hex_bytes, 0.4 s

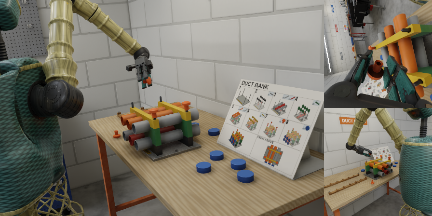R -108 244 1461, 7 46 -88, 29 84 46, 36. Base. Camera 526, -3 25 97, 99 10 0

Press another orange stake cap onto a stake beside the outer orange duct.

71C98C7768C840ECEFC2C800800800
